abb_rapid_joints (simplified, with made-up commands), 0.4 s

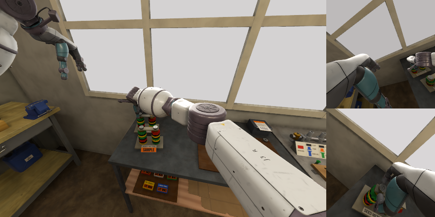R joints 99 -9 -92 45 53 -63 60, 901 265 146, 1 0 -100, 100 6 1, 19, tips 25 31 133, 25 88 136, 9 54 93. L joints 93 63 -36 102 66 -104 34, 668 460 531, 0 0 -100, -99 -17 0, 119, tips 22 14 152, 30 -130 154, 6 -130 154. Torso joints 524. Base. Camera 171 8 662, 85 9 -52, 10 -99 0
T_ROB_R: MoveAbsJ [99.0,-9.2,-92.0,45.0,53.4,-62.6,60.5], v10, fine, tool0;
T_ROB_R: g_MoveTo 19.5;
T_ROB_R: Set_thumb [24.9,31.2,133.1];
T_ROB_R: Set_index [25.4,87.8,135.7];
T_ROB_R: Set_middle [8.9,54.4,92.8];
T_ROB_L: MoveAbsJ [93.2,63.3,-35.5,102.4,66.2,-104.0,33.7], v10, fine, tool0;
T_ROB_L: g_MoveTo 119.0;
T_ROB_L: Set_thumb [21.5,13.7,151.9];
T_ROB_L: Set_index [29.9,-129.6,153.6];
T_ROB_L: Set_middle [5.8,-130.1,154.5];
Set_torso [523.9];
Set_base [0.0,0.0,0.0];

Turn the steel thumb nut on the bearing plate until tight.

T_ROB_R: MoveAbsJ [98.8,-7.7,-91.2,45.0,53.3,-62.3,59.0], v60, fine, tool0;
T_ROB_R: g_MoveTo 18.0;
T_ROB_R: Set_thumb [23.9,30.9,133.6];
T_ROB_R: Set_index [25.4,83.7,134.5];
T_ROB_R: Set_middle [8.9,55.2,92.0];
T_ROB_L: MoveAbsJ [93.0,63.5,-35.4,102.3,66.3,-103.8,33.6], v10, fine, tool0;
Set_base [0.0,0.2,0.0];
